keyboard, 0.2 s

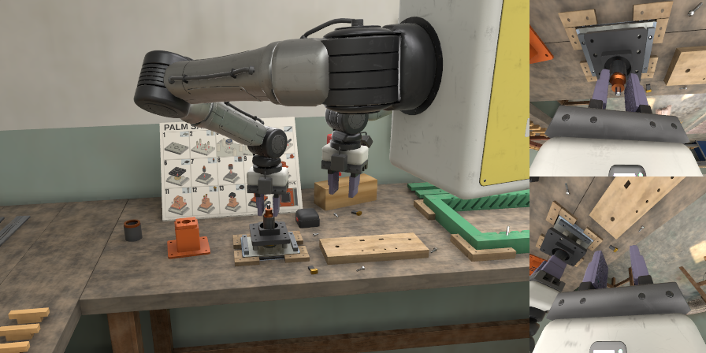R 175 385 1026, -1 100 0, 88 1 -48, 37. L -2 451 1071, 0 100 0, 99 0 -17, 27. Base. Camera 564, -1 32 95, 100 2 0

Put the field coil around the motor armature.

R> d6 s4 L> r6
